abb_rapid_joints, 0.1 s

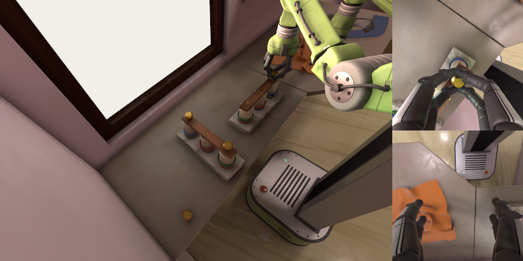R joints 2 -63 54 123 119 148 28, 232 -202 138, 0 0 -100, 0 100 0, 126, tips 18 -74 147, 18 74 147, -18 74 147, -18 -74 147. L joints -38 -49 89 65 130 134 -161, 329 7 132, 0 0 -100, -86 -52 0, 0, tips 20 2 144, 18 -7 146, -18 -3 145, -18 6 146. Torso joints 765. Base. Camera 111 602 603, 45 -37 -81, -72 -69 -9
T_ROB_R: MoveAbsJ [1.8,-63.4,53.7,122.5,119.5,148.4,27.7], vmax, fine, tool0;
T_ROB_R: g_MoveTo 126.1;
T_ROB_R: Set_thumb [18.4,-73.8,146.7];
T_ROB_R: Set_index [18.4,73.7,146.7];
T_ROB_R: Set_middle [-18.4,73.7,146.7];
T_ROB_R: Set_ring [-18.4,-73.7,146.7];
T_ROB_L: MoveAbsJ [-37.6,-48.6,89.1,65.1,130.1,134.1,-161.2], vmax, fine, tool0;
T_ROB_L: g_MoveTo 0.0;
T_ROB_L: Set_thumb [19.9,2.1,143.6];
T_ROB_L: Set_index [18.4,-7.0,145.7];
T_ROB_L: Set_middle [-18.4,-3.3,144.8];
T_ROB_L: Set_ring [-18.4,6.1,145.6];
Set_torso [765.3];
Set_base [0.0,0.0,0.0];

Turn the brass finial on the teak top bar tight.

T_ROB_R: MoveAbsJ [1.9,-63.4,53.7,122.6,119.6,148.4,27.7], vmax, fine, tool0;
T_ROB_L: MoveAbsJ [-37.7,-48.4,88.6,65.8,129.7,134.8,-157.5], vmax, fine, tool0;
T_ROB_L: g_MoveTo 24.6;
T_ROB_L: Set_thumb [18.9,25.1,146.6];
T_ROB_L: Set_index [18.4,-25.0,146.7];
T_ROB_L: Set_middle [-18.4,-25.3,146.9];
T_ROB_L: Set_ring [-18.4,25.1,146.6];
Set_base [-0.1,0.0,0.0];
